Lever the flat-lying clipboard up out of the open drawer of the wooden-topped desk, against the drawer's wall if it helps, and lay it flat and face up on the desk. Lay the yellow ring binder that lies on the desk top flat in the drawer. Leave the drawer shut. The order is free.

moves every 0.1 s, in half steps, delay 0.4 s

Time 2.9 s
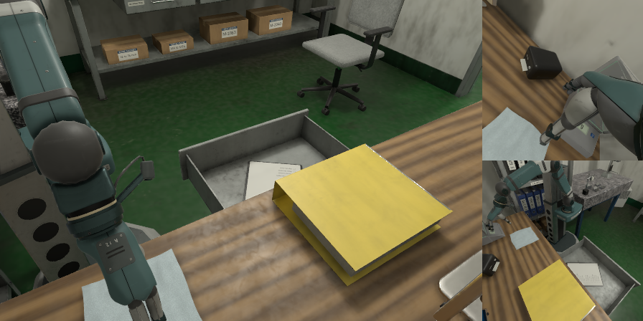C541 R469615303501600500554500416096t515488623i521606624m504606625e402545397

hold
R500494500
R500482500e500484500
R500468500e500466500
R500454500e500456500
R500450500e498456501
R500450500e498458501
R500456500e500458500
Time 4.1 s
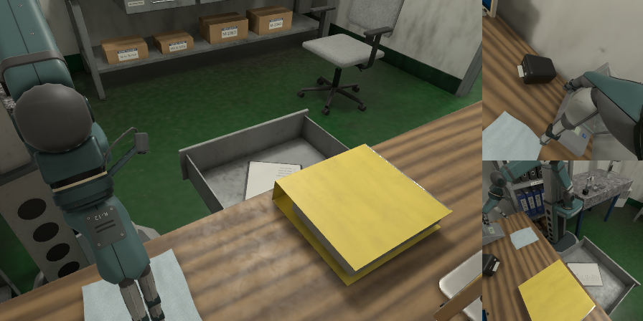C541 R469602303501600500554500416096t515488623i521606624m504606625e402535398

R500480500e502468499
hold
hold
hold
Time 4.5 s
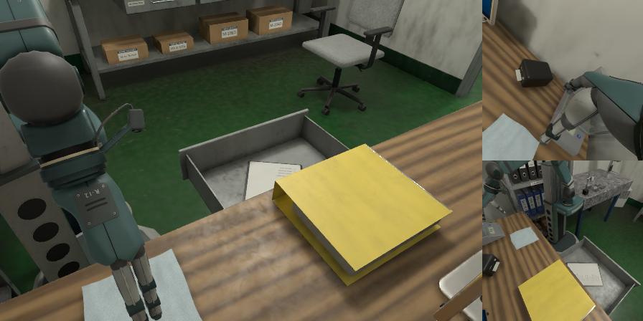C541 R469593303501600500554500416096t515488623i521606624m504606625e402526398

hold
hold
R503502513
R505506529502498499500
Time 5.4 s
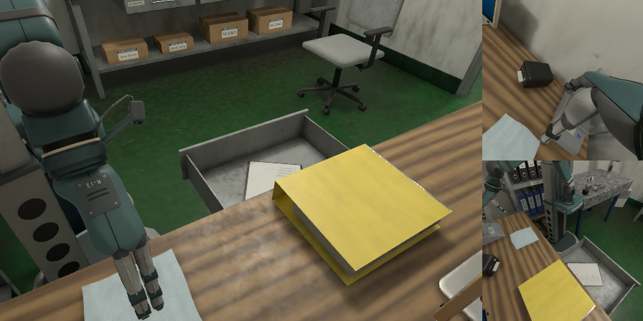C541 R469593307501600501555500417096t515488623i521606624m504606625e401520401

R521528608506490498500
R521528608506488498500
R521528608506488498500
R522530610507488499500
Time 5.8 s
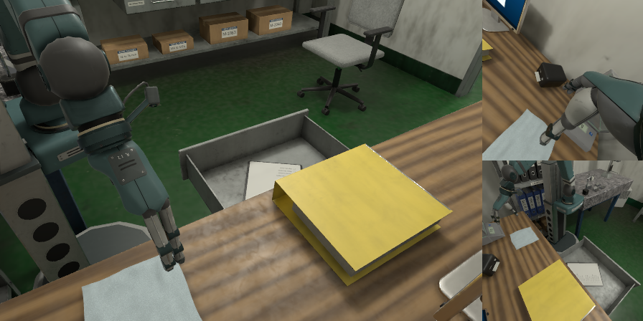C541 R472598325503600503559501419096t515488623i521606624m504606625e398517409

R522528610507486499500
R522528610506484498500
R522528610506484498500
R522528610507484499500
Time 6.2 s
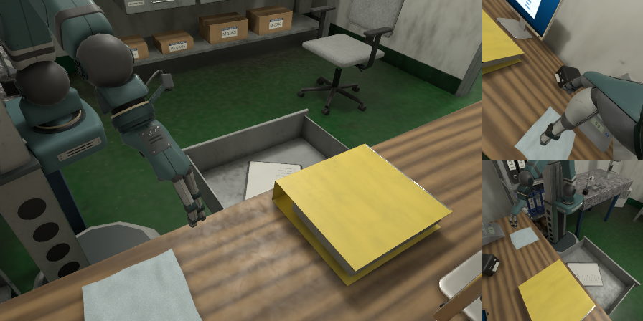C541 R476604348504600507566503425096t515488623i521606624m504606625e393514418

R522528610506482501500
R523528611506480501500
R523528611507480499500
R523528611507480499500
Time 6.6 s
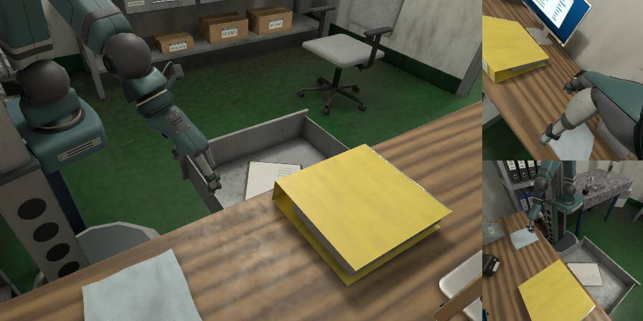C541 R480610371504599511574505432096t515488623i521606624m504606625e390513424

R522528612507480499500
R522528612506480501500
R523528614506478501500
R523528614506478501500
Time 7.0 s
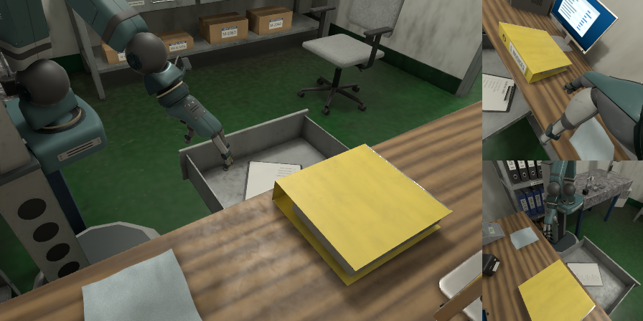C541 R484616393502599515582507444096t515488623i521606624m504606625e390513427

R523528614506480501500
R523528614506480501500
R522530615506480501500
R522530615507482502500
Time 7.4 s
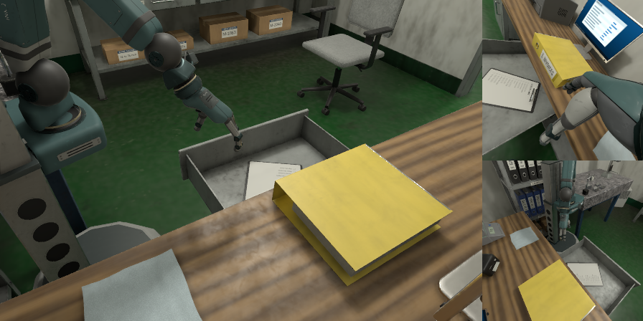C541 R488623419498598519591510459096t515488623i521606624m504606625e395513429

R520528614505482503500
R520528614504482502500
R520528614506482501500
R520528614504484502500
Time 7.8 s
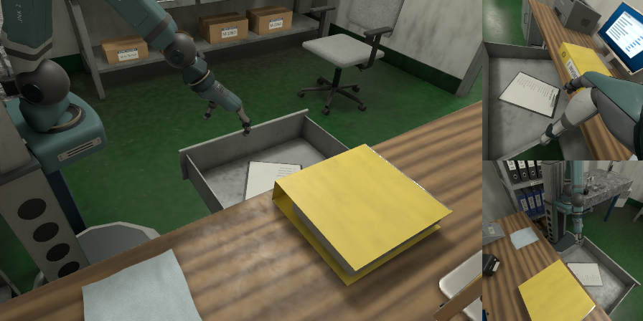C541 R492629439494597522595512472096t515488623i521606624m504606625e402515431

R522528612505486503500
R520528606504488502500
R515524595504488502500
R511518570503492500500
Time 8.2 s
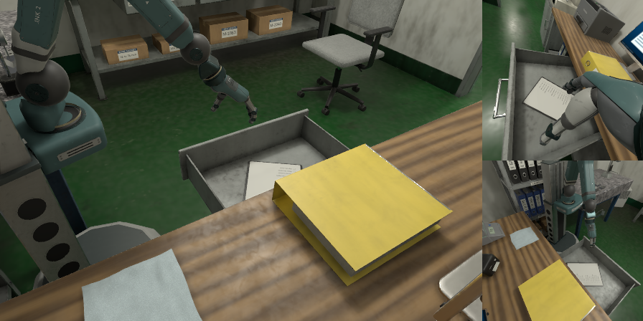C541 R495635463489596524598515486096t515488623i521606624m504606625e412518438

R507510545503496500500
R504504522
R502502509
hold
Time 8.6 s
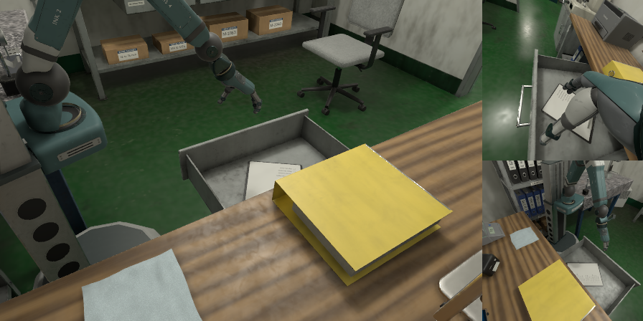C541 R499641484484596525598517496096t515488623i521606624m504606625e421524446

hold
hold
Rt517509502i501507497m500503500
Rt548539497i502520490m500516497
